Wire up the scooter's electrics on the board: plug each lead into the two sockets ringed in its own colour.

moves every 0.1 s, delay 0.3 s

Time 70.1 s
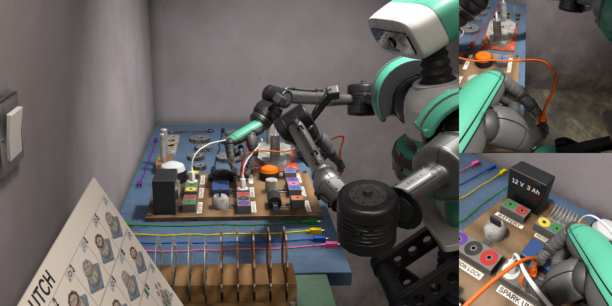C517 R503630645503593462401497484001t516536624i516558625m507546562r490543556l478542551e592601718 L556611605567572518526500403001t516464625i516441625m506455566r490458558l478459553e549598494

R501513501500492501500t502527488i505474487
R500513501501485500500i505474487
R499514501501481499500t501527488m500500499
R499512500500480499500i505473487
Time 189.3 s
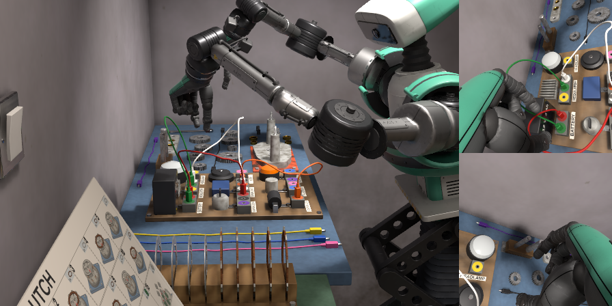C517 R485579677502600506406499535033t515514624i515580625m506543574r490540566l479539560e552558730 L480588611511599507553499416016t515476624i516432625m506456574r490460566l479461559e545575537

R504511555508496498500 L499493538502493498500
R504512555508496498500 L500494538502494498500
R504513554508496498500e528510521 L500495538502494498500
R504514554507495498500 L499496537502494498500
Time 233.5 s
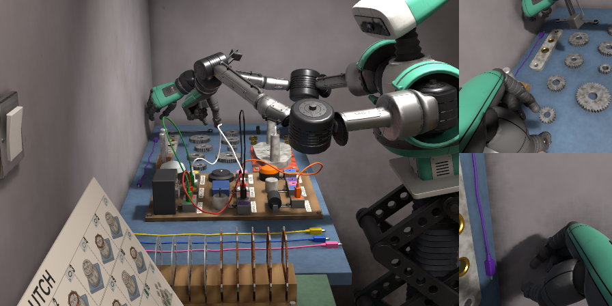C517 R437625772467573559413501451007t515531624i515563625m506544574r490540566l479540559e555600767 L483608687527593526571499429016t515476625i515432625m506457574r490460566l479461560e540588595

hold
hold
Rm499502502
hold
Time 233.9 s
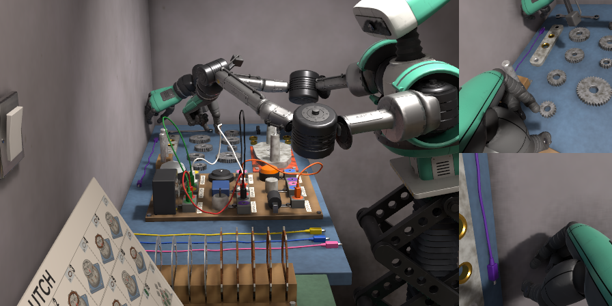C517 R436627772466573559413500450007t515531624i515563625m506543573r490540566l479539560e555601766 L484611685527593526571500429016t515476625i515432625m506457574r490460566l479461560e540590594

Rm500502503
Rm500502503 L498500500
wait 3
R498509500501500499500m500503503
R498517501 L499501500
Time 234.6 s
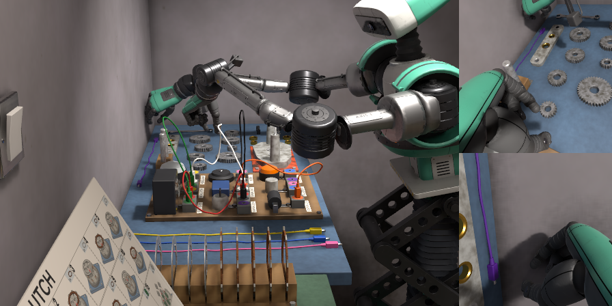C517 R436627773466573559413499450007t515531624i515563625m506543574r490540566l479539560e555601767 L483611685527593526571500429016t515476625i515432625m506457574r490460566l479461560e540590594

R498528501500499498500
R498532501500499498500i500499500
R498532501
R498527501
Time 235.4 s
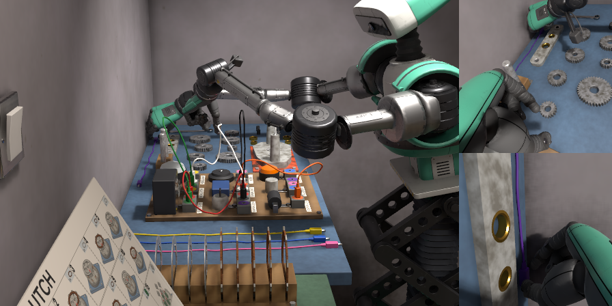C517 R436641773465573559414500448007t515531624i515563625m506543574r490540566l479539560e556606766 L483611685527593526571500429016t515476625i515432625m506457574r490460566l479461560e540590594

hold
Rt501503499i500497499m500500501r500500499l500500499
Rt501508498i501493498m500500498r500500497l501501498
R498505500500500498500t502512497i502488497m500500497l501500497
R499503500500499498500m500500497r500500497l501501497
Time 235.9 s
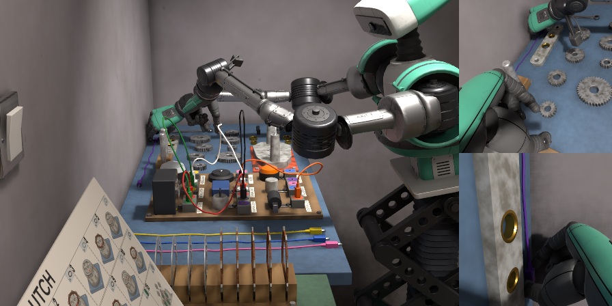C517 R436642773464573559414500449007t514531624i515562625m506544574r490540566l478539560e556607765 L483611685527593526571500429016t515476625i515432625m506457574r490460566l479461560e540590594

R500502501m500500497r500500497
R500502501500499498500t501509498i501490497m500500497r500500497l501500498
Rt501510497m500500497r500500497l500500498
R501502501i502490497m500500497l500500498
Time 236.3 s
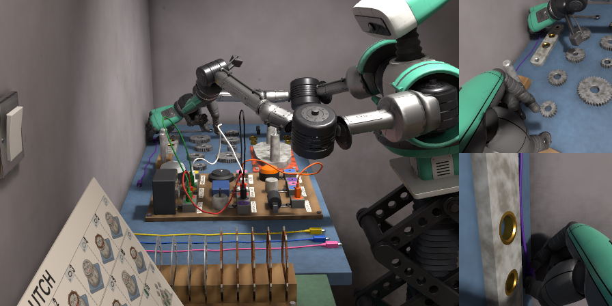C517 R435642773464573558415500447001t515535623i516559625m506543570r490540563l479540556e556607765 L483611685527593526571500429016t515476625i515432625m506457574r490460566l479461560e540590594

Rt502511497m500500497r500501497l500500498
hold
Rm500501498r500501498l500501498
Rt502508497i501491497
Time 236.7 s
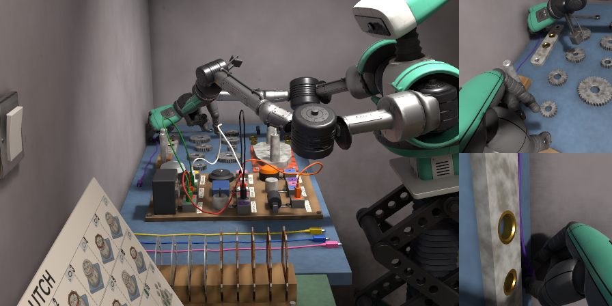C517 R435642773464573558415501447000t514536623i516559625m506543566r490540560l479540554e555606765 L483611685527593526571500429016t515476625i515432625m506457574r490460566l479461560e540590594

Rt500503499i500497499m500500501r500500501l500500501
Rt500499500i500501500m500499501
R501502501t500499500
Rt500499500i500502500
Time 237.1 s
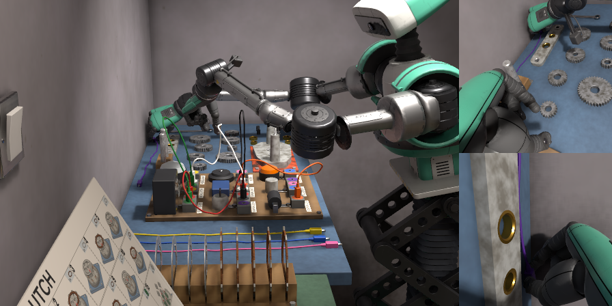C517 R435642773464573558415501447001t514536624i516559625m506544564r490541557l478541552e555606765 L483611685527593526571500429016t515476625i515432625m506457574r490460566l479461560e540590594

hold
Rt501501500i500501500m500500509r500499507l501499506
Rt501506499i500495499m500500508r500499506l501499505
Rt502511497i501491497m500501502r500501501l500500501
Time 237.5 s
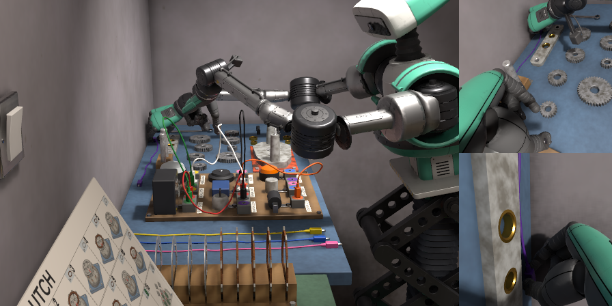C517 R436642773464573558415501447003t514533624i516560625m506543565r490541559l478540553e556606765 L483611685527593526571500429016t515476625i515432625m506457574r490460566l479461560e540590594

Rt502511497i502489497m500500497r500500497l501500497
Ri502489496m500500497r500500497l501501497
Rt501509497m500500497r500500497l501501498
Rt501510497i502490497m500500497l500500498
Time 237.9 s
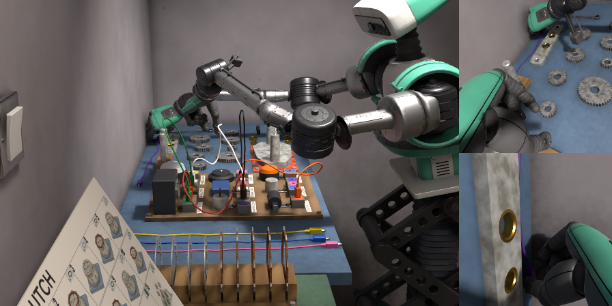C517 R436642773464573558415501447000t515536624i516559624m506543570r490541563l479539557e556606765 L483611685527593526571500429016t515476625i515432625m506457574r490460566l479461560e540590594

Rm500500497r500501497l500500498
Rm500500497l500500498
hold
R502497500i501489497m500501498r499501498l500501499 L500499501
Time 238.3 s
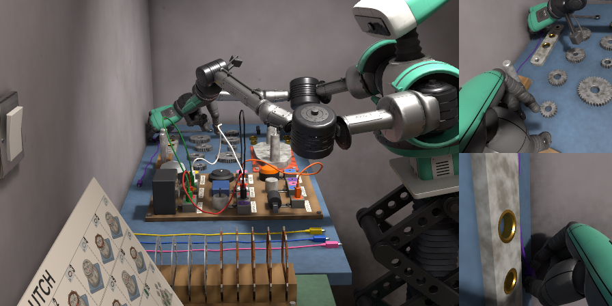C517 R435642773464573558415501447000t515536624i516559624m507543567r490541560l479540554e555606765 L483611685527593526571500429016t515476625i515432625m506457574r490460566l479461560e540590594

R504486499500500501500 L501498502
R508473499498501504500 L502498502
R514462498495501508500t501511497i502489496m500501499r500501499l500501499e519495525 L504501502
R518455497492501512500 L504505502e501500497
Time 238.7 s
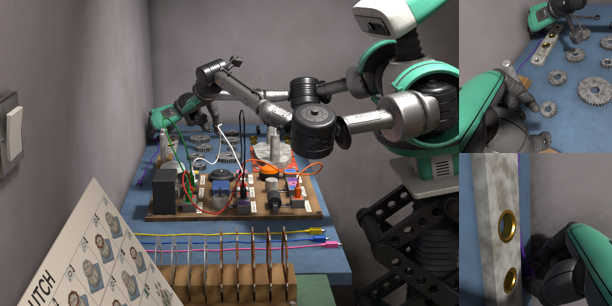C517 R436642773465573558415501447000t515536624i516558625m507544564r490542557l479540552e556606765 L483611685527593526571500429016t515476625i515432625m506457574r490460566l479461560e540590594

R518450496491501514500 L503508502
R513448495490501515500 L501508502
R507447493490501516500 L501509501
R502448492490502516500 L501509501
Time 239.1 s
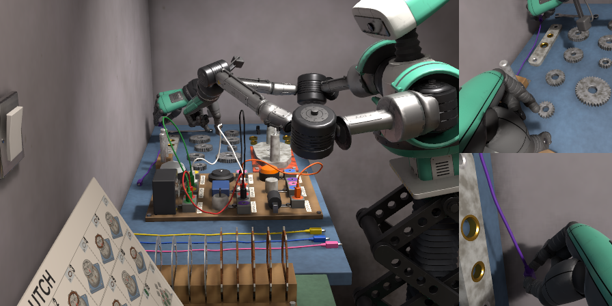C517 R440629772458572554415489448001t514536624i516558625m507545562r490543556l478542551e562605774 L484612686527593526571499429016t515476625i515432625m506457574r490460566l479461560e540590594

R500448492490502516500 L501509500
R499450491490501516500 L501509500
R498451491492501514500t503512496 L501509500
R497450488494501510500 L501509500
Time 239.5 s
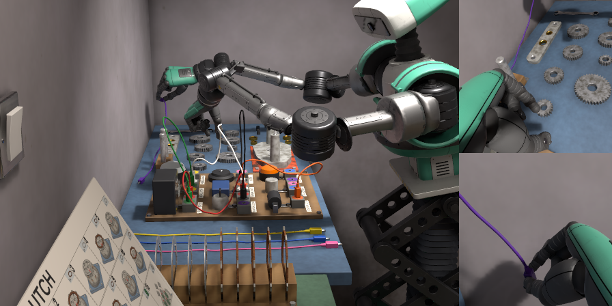C517 R443608769443568546419464453001t514536624i516558625m507545562r490543556l478542551e568603779 L484615686527593526571500429016t515476625i515432625m506457574r490460566l479461560e541591593

R496448486497501505500 L500509500
R495447484499500502500 L500509500
R494447482 L500509500
R494449480 L500509500
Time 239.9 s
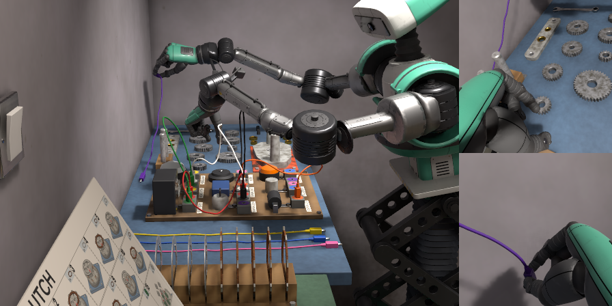C517 R442588765432562539427445459001t514536624i516558625m507545562r490543556l478542551e567603778 L485619686527593526571500429016t515476625i515432625m506457574r490460566l479461560e541593593

R495453479e480474483 L500508500
R496459479 L500507500
R498463480 L501506500
R499468479 L501506500
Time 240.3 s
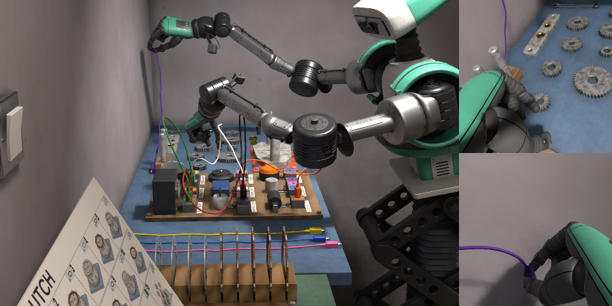C517 R439564757431561539428443460001t514536624i516558625m507545562r490543556l478542551e557595772 L485623687527593526571500429016t515476625i515432625m506457574r490460566l479461560e541595593

R500472479 L500506500
R500478480 L500505500
R501482482 L500504500
R502486483 L501503500
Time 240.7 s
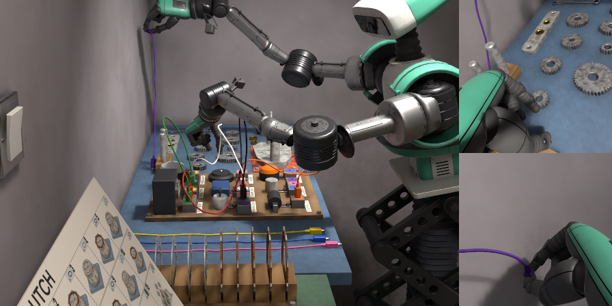C517 R438550748431561539428443460001t514536624i516558625m507545562r490543556l478542551e551586765 L485626687527593526571500429016t515476625i515432625m506457574r490460566l479461560e542596593

R502491485 L501502500
R501493490 L501501500
R500492495 L500501500
R500488499
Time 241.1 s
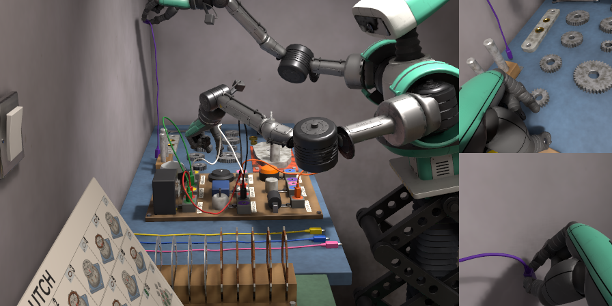C517 R438543741431561539428443460001t514536624i516558625m507545562r490543556l478542551e548581760 L485627687527593526571500429016t515476625i515432625m506457574r490460566l479461560e542597593

R501483500
R501479500
R501475499
R510475496
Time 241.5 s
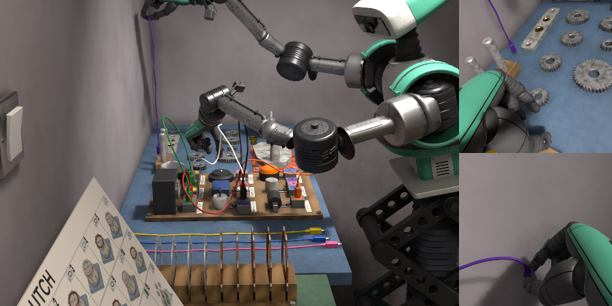C517 R438541739431561539428443460001t514536624i516558625m507545562r490543556l478542551e547579758 L485628687527593526571500429016t515476625i515432625m506457574r490460566l479461560e542597593

R526479488
R540486483
R545492481501500500500
R545495482e507504514
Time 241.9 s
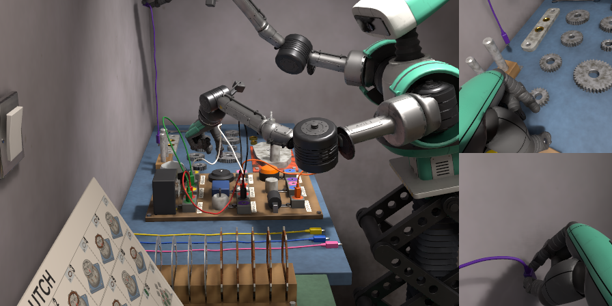C517 R440530738431561539428443460001t514536624i516558625m507545562r490543556l478542551e546573755 L485628687527593526571500429016t515476625i515432625m506457574r490460566l479461560e542597593

R545497481t504512496i501490496e507502513
R545499481
R545501480
R544502480
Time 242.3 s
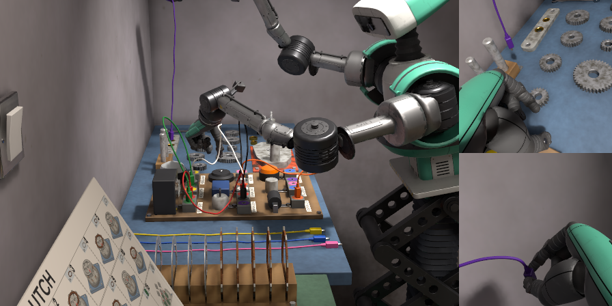C517 R458527731430560539428443460001t514536624i516558625m507545562r490543556l478542551e548574760 L485628687527593526571500429016t515476625i515432625m506457574r490460566l479461560e542597593

R545503480
R545506480
R545511480
R535515485
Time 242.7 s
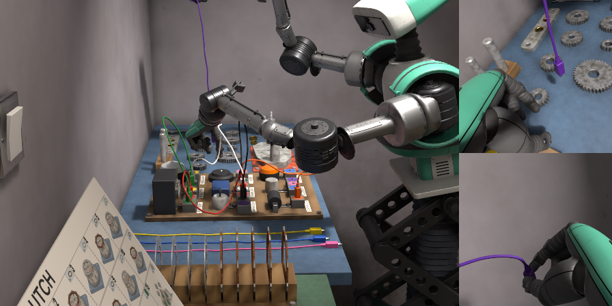C517 R475527723430560539429443460001t515536624i516558625m507545562r490543556l478542551e550575763 L485628687527593526571500429016t515476625i515432625m506457574r490460566l479461560e542597593

R519518492
R505521498e505509508
R500523500
R500521500
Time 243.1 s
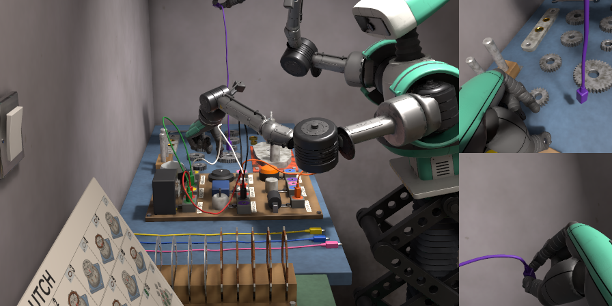C517 R491532716430560539429443460001t515536624i516558625m507545562r490543556l478542551e550576764 L485628687527593526571500429016t515476625i515432625m506457574r490460566l479461560e542597593

R500517500
R500511500t502512496
R500508500
R501504500 L500499500
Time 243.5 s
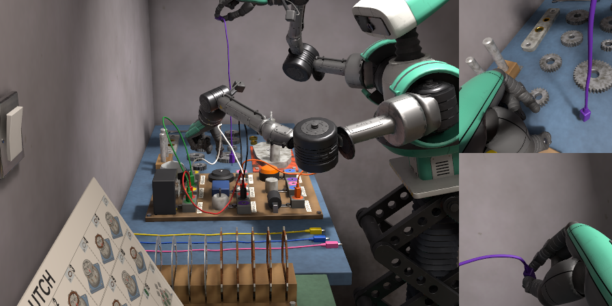C517 R491540715430560539428443460001t515536624i516558625m507545562r490543556l478542551e552581767 L485628687527593526571500429016t515476625i515432625m506457574r490460566l479461560e542597593

hold
R500500500
hold
hold
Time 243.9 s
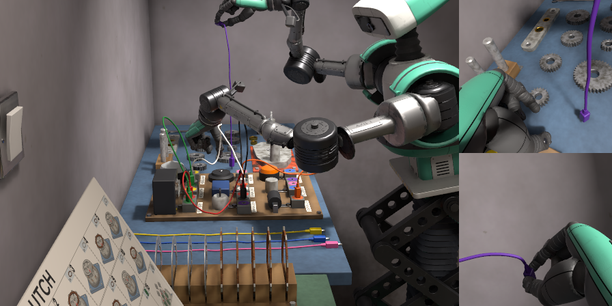C517 R491543715430560539428443460001t515536624i516558625m507545562r490543556l478542551e553583769 L485628687527593526571500429016t515476625i515432625m506457574r490460566l479461560e542597593

hold
hold
L501499500
L502499500
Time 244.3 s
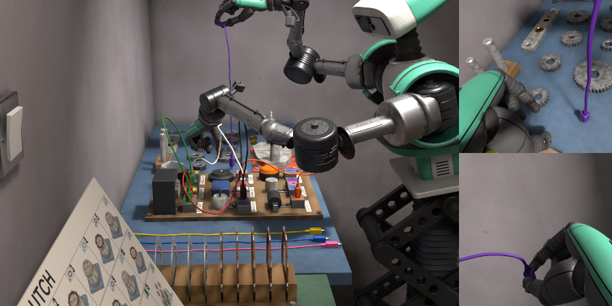C517 R491543715431560539428443460001t515536624i516558625m507545562r490543556l478542551e553583769 L485628687527593526571500429016t515476625i515432625m506457574r490460566l479461560e542597593

hold
Rt501511496
hold
hold
hold
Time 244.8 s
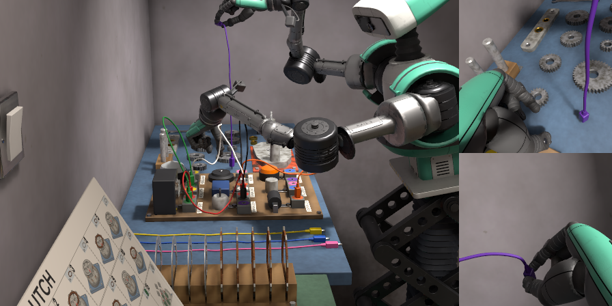C517 R491543715431560539428443460001t515536624i516558625m507545562r490543556l478542551e553583769 L485628687527593526571500429016t515476625i515432625m506457574r490460566l479461560e542597592

L503503499501495500500
L506507500502489501500
L512515502502484501500
L517519506502483501500e507504485
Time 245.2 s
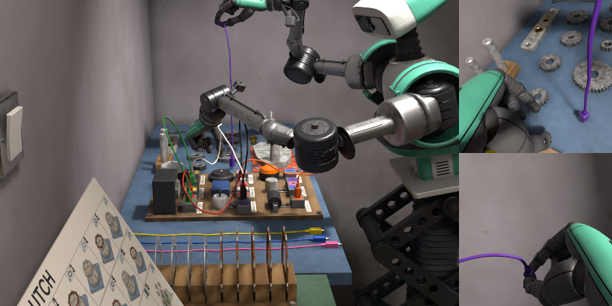C517 R491543715431560539428443460001t514535624i516558624m507545562r490543556l478542551e553583769 L485628687527593526571500429016t515476625i515432625m506457574r490460566l479461560e542597592

L520518512501486501500
L517512515501490501500
L510506511
L503502505501498500500
